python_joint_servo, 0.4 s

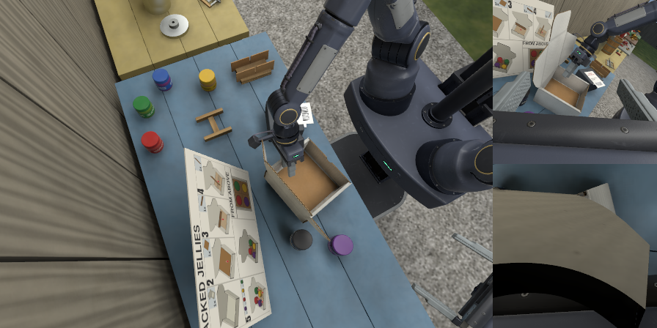R joints -19 40 -16 106 25 35 172, 459 -68 88, 4 40 -91, -9 -91 -41, 31. L joints 49 10 4 111 55 91 69, 371 277 313, 36 -92 -18, -83 -40 39, 110. Torso joints 517. Base. Camera 680 104 861, -14 -30 -94, -89 46 -1
right.servo_j([-0.339, 0.695, -0.284, 1.853, 0.434, 0.609, 2.997])
right.gripper.move(0.031)
left.servo_j([0.861, 0.168, 0.073, 1.931, 0.953, 1.594, 1.207])
left.gripper.move(0.110)
torso.move(0.517)
base.move(0.000, 0.000, 0.000)

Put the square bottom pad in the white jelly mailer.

right.servo_j([-0.506, 0.567, -0.517, 1.914, 0.469, 0.700, 2.919])
right.gripper.move(0.032)
